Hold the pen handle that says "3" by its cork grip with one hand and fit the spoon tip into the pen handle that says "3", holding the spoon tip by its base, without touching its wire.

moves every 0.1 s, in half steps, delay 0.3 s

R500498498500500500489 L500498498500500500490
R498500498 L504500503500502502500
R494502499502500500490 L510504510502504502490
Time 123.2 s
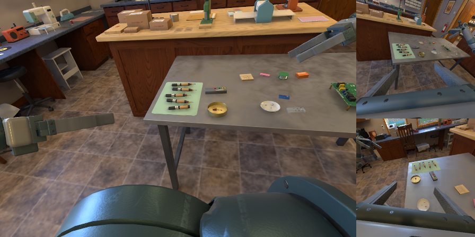C540 R595572409417554510529529591128e671574329 L442569337558546567582463456128e414604240

R484508499 L519510526503510507500
R474514499504500499489 L531518547504516511490
R461524500504498499500 L543526568503522517500
R449532501507498497489 L552534584504528521490
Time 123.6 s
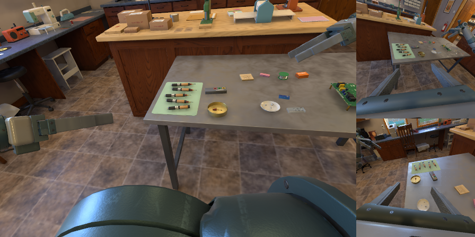C540 R594573409417554510529528591107e670574329 L444570339559546566581464454108e413604241

R438538501509498498500 L558538594505532524500
R428540501511498498490 L561540601507534524490
R424544500511498498500 L562540603507534524500e482462607
R422546500511498496489 L562542603507534524490e490464614
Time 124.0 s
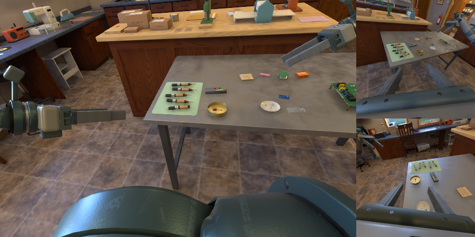C540 R588577409417555510529526592085e668576330 L450574350562551559577472443088e410600248

R422546500511498496500 L560542603507532524500e503470623
R422546500511498496489 L560542603507532524490e516476628
R422546502511498498500 L560540603507532526500e531482633
R422546502511500498489 L562540603507534526490e545486636
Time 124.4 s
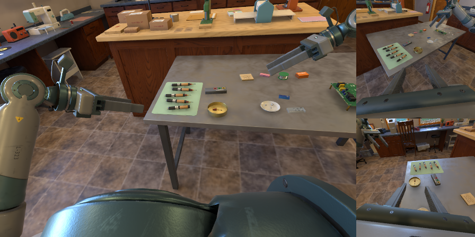C540 R575584410418556513528520594064e662581330 L460582367566558548567484428068e406594265

R420546500509498498500 L562540603507534526500e557486637
R422544500509500498490 L562540605507534524490e566486634
R422544500509498498500 L560540604507534524500e573482632
R422546502511498498489 L560540603507534524490e577478629
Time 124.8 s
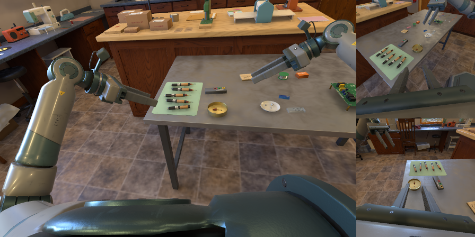C540 R562592411419556515527514595042e655586331 L470589384566566537553494416048e410590286

R424548502511498498500 L560540603507532526500e582470625
R426550501511498498500 L562540605507532526500e589464621
R436552503509500496500 L559544600507532526500
R446558505509500498500 L558550592507534526500
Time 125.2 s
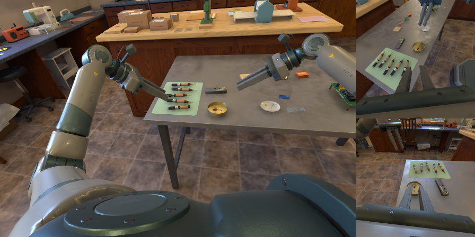C540 R549600411419557517526509596021e647590332 L479596402563573527536503407028e421588307

R460556506509500498500 L549560569507532524500
R471550504 L540572545508530522500
R481538504506500499500 L528568522507522518500
R485526501 L519556508505516513500
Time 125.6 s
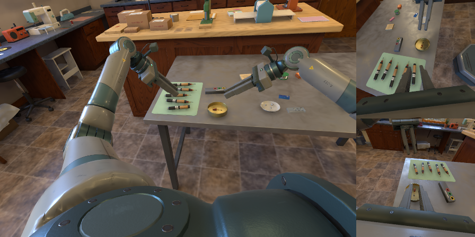C540 R538609412420557519526503597021e640594332 L488604418557580517516510402028e435581326

R492516500502500498500 L510534502
L506516499501504504500
R500500498
hold
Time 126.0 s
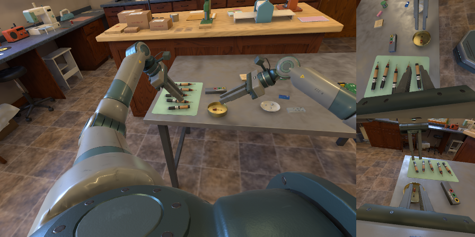C540 R535616413420557521525500597021e636597331 L493615422551585513502513401028e443579332

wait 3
R503496496 L503496496
L503494495
hold
hold
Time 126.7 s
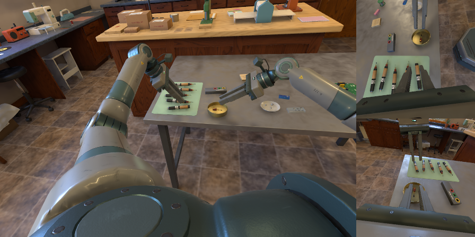C540 R534617413421558521525500597021e635597331 L493617423550586512501513401028e444580333

hold
R500498498 L502498498
R498504498 L504504499
R494512499 L506514499
R487528501 L510530500
R481540504 L514544501502502502500
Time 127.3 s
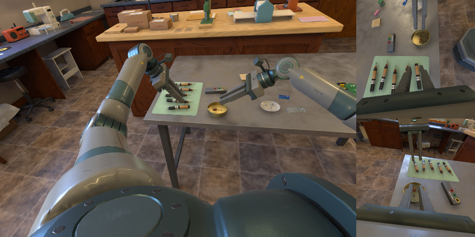C540 R534617413421558521525500597021e636597331 L493616422550586512501513401028e444580333

R477546503 L516550503
R479542504 L516548503
R485532503 L514536501500500500500
R489520502 L510524500
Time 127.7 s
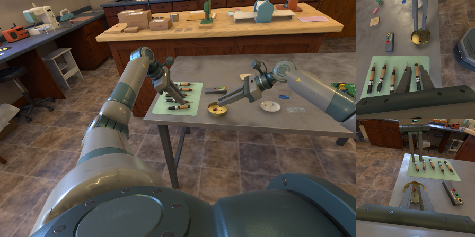C540 R532622414421558520525500597021e633599331 L495622423550586512501514401028e445582332

R494512501
L502504498
R500500498
R501498496500500500479 L500498498500500500472
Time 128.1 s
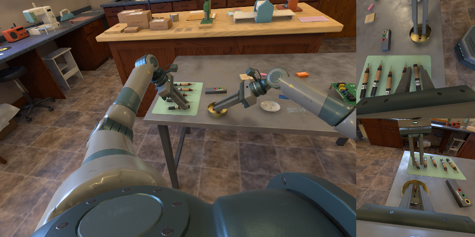C540 R529627414421557521525500597021e630600330 L497628423550586512500514401028e447584332

hold
hold
R502498498
hold
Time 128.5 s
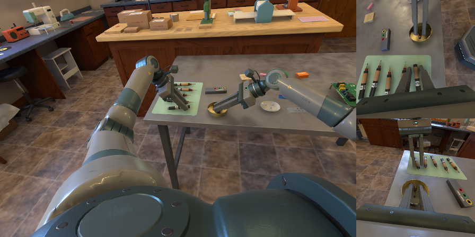C540 R529628414421557521525500597010e630600330 L497629423550586512500514401023e447584332

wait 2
R502488498 L501490496e508504502
R505478497 L501482496
R507456497 L499466496502500500500
R507438497504498501500e504484511 L501452496
R502426500510494500500 L514436493508506500500
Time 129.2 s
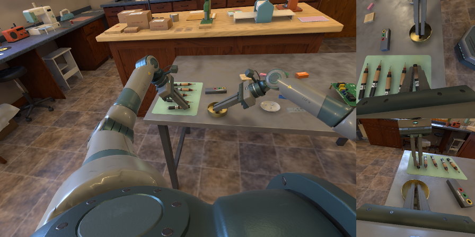C540 R529627414421558521525500597009e630600330 L497628423550586512500514401015e447584332

R495422503519488498500 L533430487513510499500
R488434508526484495500 L555434483519516498500
R482446508529482496500 L570442480521518498500
R471462510526484495500 L570456480521518498500
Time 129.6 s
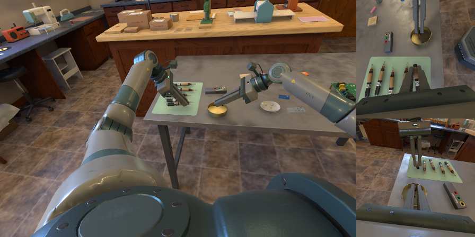C540 R530619414421557521524498597009e631598332 L497622423550586513500515401015e446583332

R465476509519488498500 L563466483517514497500
R464484507511494498500 L548478487
R471492504 L534488493
R482496500
